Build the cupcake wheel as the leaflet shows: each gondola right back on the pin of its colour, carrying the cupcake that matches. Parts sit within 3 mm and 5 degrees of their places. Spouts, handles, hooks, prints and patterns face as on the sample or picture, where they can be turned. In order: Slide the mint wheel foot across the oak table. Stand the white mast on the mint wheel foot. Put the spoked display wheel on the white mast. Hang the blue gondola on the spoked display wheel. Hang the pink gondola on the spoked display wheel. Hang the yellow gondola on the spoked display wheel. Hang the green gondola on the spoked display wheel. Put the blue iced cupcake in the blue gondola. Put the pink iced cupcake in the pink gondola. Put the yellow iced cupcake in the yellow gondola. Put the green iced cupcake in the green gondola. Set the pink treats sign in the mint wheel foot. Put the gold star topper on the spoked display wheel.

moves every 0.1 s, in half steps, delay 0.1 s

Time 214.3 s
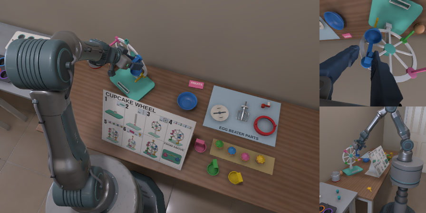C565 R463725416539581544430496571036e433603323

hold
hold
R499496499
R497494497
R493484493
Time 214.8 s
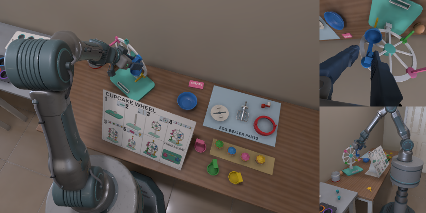C565 R463725416539581544430496571036e433603323

R489474486
R486462477500496500500
R489456472500490497500
R502456465499482496500
R517462462499476493503
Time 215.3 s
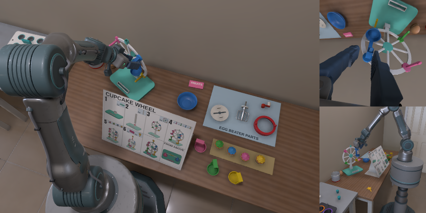C565 R460718412539580545428496569036e432600316

R532470458498468489500
R541476452497464487500
R545478446496462488500
R548478441496462486500
R552480434495462485500
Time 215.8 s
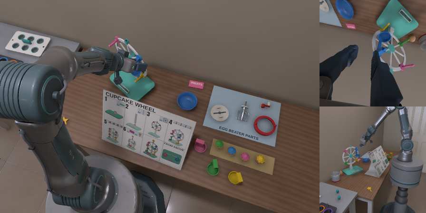C565 R468711401532578553411505546039e435594300

R553484426494464485500
R556484422492464484500
R560486419494464483500
R563490413491466483500
R566494408488468483500
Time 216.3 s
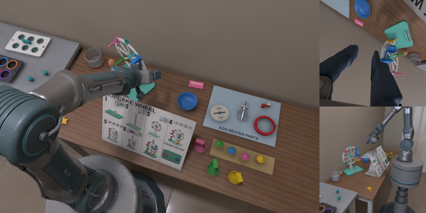C565 R482707383524577560403520514039e435591284

R570498407487468485500
R572504407484468486500
R574508408483468487500
R573512409481470489500
R575520411481470494500
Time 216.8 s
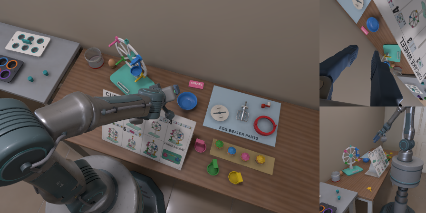C565 R499706360517580557407532482039e435591278

R576526417480468497500
R574534421482466498500
R572540427482464502500
R566548434482464505500
R564556442482464508500
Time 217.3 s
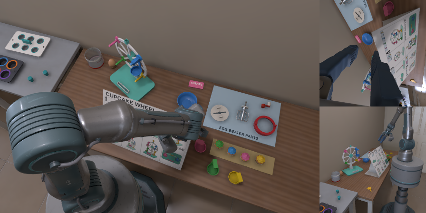C565 R517714339503588548418529451039e451593282

R560566451485464509500
R556574459487464510500
R549584468488464514500
R544590476489466514500
R536600487491468513500
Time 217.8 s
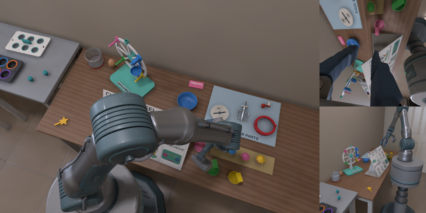C565 R533731327481592534436515424039e480605288

R529602495492470513500
R521596503493474512500
R516582504494478510500
R509558504497486506500
R504534503499492503500
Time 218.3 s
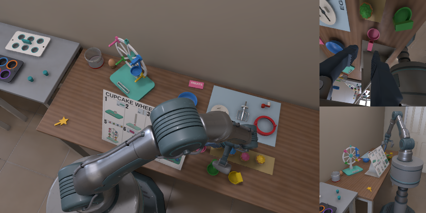C565 R541755326462590520457502410039e504626295

R499514503
R498506501
R498500501500500500500
hold
hold
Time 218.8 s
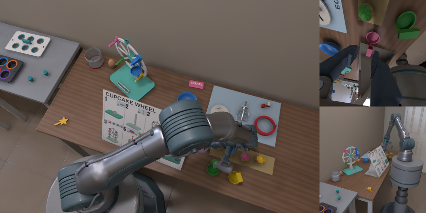C565 R541761327460590518460501408039e508631297

hold
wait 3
R496498500
hold
R496498500
hold
